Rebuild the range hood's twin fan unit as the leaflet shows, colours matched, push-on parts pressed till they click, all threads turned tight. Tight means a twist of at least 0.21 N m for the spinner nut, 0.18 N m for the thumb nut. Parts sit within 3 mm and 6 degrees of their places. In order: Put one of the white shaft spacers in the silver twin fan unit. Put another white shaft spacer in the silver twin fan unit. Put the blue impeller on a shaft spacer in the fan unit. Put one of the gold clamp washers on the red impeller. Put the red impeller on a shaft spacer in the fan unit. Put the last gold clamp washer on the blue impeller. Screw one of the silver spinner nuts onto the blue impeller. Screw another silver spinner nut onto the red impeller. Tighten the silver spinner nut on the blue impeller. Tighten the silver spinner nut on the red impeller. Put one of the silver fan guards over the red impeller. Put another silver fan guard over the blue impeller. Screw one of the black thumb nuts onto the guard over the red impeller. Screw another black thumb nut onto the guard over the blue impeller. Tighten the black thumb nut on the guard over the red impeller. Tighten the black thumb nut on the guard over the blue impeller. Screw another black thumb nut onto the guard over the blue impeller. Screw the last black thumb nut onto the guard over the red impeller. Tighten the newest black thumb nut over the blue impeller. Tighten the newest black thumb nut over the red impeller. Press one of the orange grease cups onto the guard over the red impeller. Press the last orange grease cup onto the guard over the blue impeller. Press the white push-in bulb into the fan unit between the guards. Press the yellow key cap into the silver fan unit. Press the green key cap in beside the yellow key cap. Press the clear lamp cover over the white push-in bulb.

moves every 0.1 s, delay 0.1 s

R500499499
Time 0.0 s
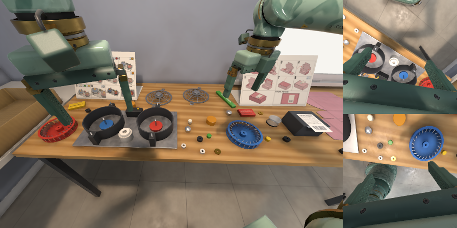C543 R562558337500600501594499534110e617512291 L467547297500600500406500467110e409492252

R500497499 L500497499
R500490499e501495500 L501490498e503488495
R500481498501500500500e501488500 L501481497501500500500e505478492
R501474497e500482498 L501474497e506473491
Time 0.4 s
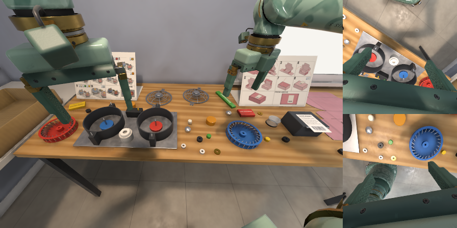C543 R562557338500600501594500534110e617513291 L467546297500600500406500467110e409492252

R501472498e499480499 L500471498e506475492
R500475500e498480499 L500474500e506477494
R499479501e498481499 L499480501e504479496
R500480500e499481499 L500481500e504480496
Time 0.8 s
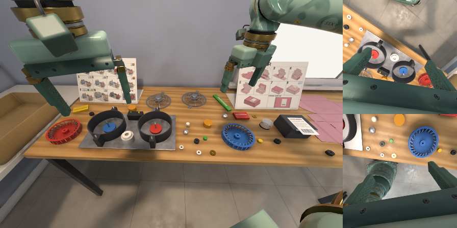C543 R560556342500600501594499534110e614514296 L465545302500600501406500467110e410490253

R500479500e498482499 L500479500e504480496
R500481500500500500500e498484500 L500481500e503482498
R499488501e499487501 L499488501499500500500e501484500
Re500495502
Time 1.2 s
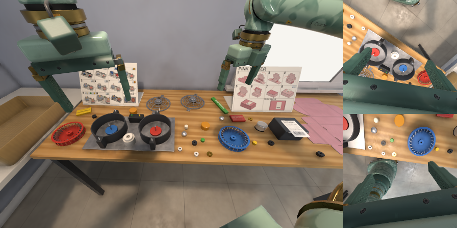C543 R559557346500600501594499534110e613516299 L464545305500600501406500467110e411492255

hold
hold
hold
hold
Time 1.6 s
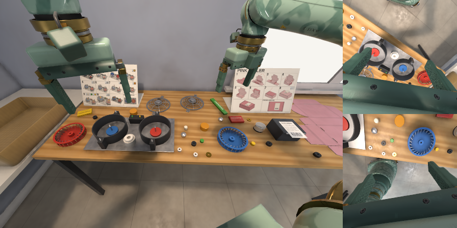C543 R559558346500600501594499534110e613517300 L464547306500600500406500467110e411492256

R498507497500500500460
R494518495500500500460
R489533492499501500460
R486546489500502500473
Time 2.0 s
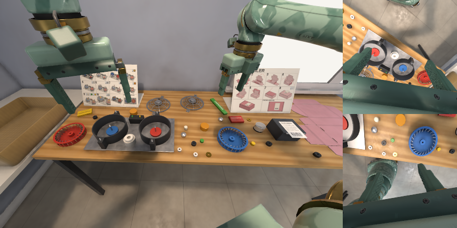C543 R557564345500600501594499533070e613518300 L464547306500600500406500467110e411492256

R484554487500503501500
R483556487
R482558487500502501500
R482558486500502500500
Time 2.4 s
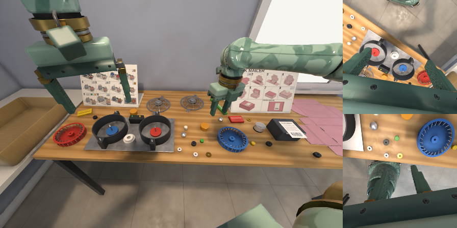C543 R550587341500600500595500530044e612526303 L464547306500600500406500467110e411492256

R482558486501503500500e488515515
R482557486501503501500
R482557486
R483556487500502501500
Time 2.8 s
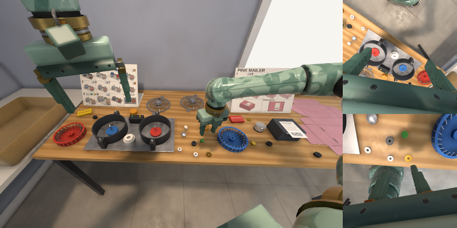C543 R541615334501600500597499526044e605535311 L464547306500600500406500467110e411491255

R485549489500502501500
R487541490501502501500
R490530493
R494518495
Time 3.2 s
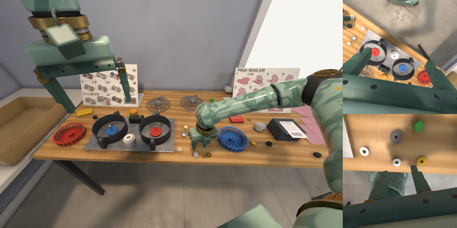C543 R536633330500600501597500523044e598544316 L464547306500600500406500467110e411491255

hold
R499502499
R500500500
hold
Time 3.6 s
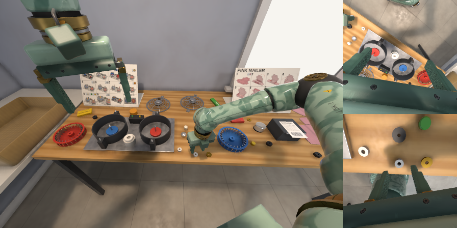C543 R535635330500600501597500523044e597545317 L464547306500600500406500467110e411491255

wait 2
R499504500
R499510501500501500500
R499518501
R500522500
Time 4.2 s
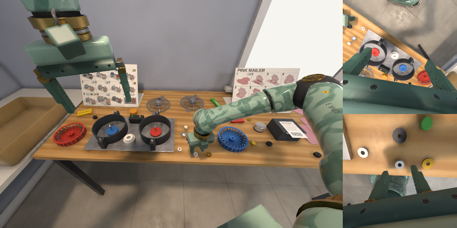C543 R535638330500600501598500522044e595547317 L464547306500600500406500467110e411492255

R500517500
R500511500
R500507500
R500505500
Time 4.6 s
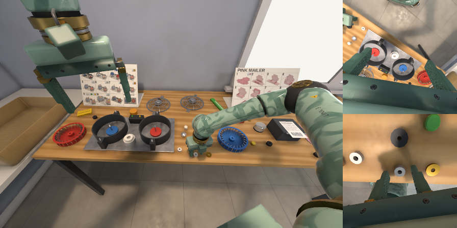C543 R535645330500600501598500522044e594550318 L464547306500600500406500467110e411492255

R500503500
hold
hold
R500499499500500500460
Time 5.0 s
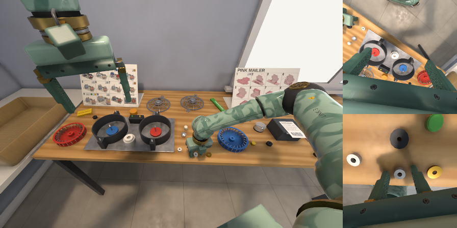C543 R535646331500600501598500522044e594551318 L464547306500600500406500467110e411492255

R500499499500500500460
R500499500500500500464
hold
hold
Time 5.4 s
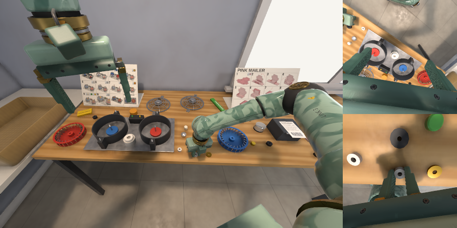C543 R535646331500600501598500522020e594551318 L464547306500600500406500467110e411492255

hold
R500491499
R500479499
R498463498500499500500e507477498
R493452496500498500500e504471499
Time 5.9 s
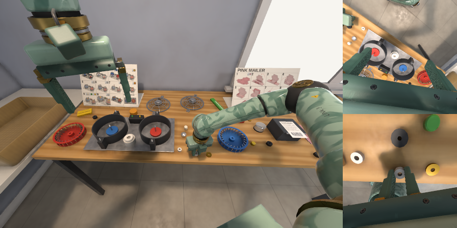C543 R535640330500600501597500522020e596546317 L464547306500600500406500467110e411491255

R481449490500494500500
R468453483499490499500
R456462478499487499500
R449471475500485499500
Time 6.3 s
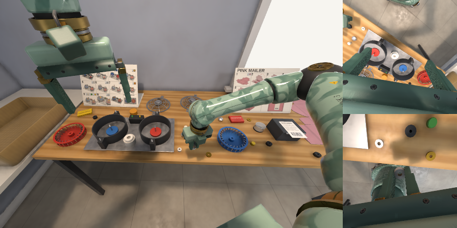C543 R527622327499600501595500530020e593538319 L464547306500600500406500467110e410492256

R447476474500484500500
R450480475500484500500
R459491479500487501500
R468502485499490501500
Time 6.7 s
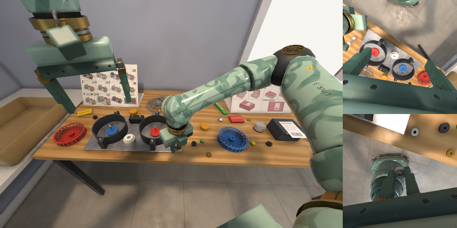C543 R503611315500600502584499554020e568530325 L464547306500600500406500467110e411492256

R482510491
R493512496500498500500
R499508499
R500503500
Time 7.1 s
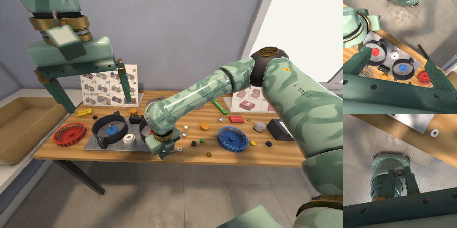C543 R496614312500600500581500559020e562533325 L464547306500600500406500467110e411492255

hold
hold
hold
B501499500
B503498500
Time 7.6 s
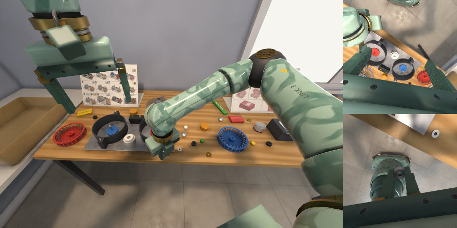C543 R496615312500600501581500559020e562533325 L464547306500600500406500467110e411492255

B506496500
B509494500
B511493501
B513492501
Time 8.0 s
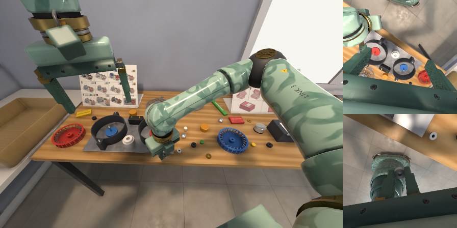C542 R496615312500600501581500559020e562533326 L464547306500600500406500467110e411492256

B516490501
B518488501
B520487501
B521486501
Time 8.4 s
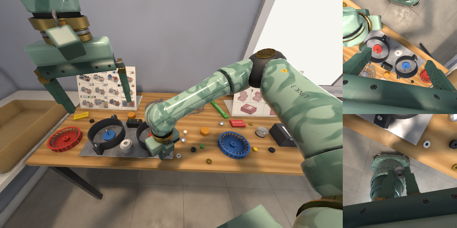C543 R496615312500600501581500559020e562533327 L464547306500600500406500467110e411492257

B523485501
B524484501
B525484501
B526483501
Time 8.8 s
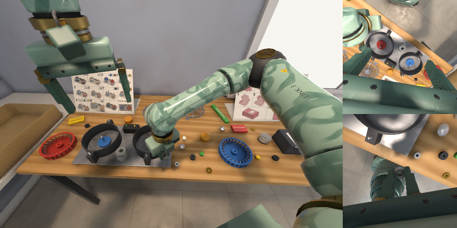C542 R496615312500600501581500559020e562533326 L464547306500600500406500467110e411492256

B527482502
B528482502
B528482501
B528482501
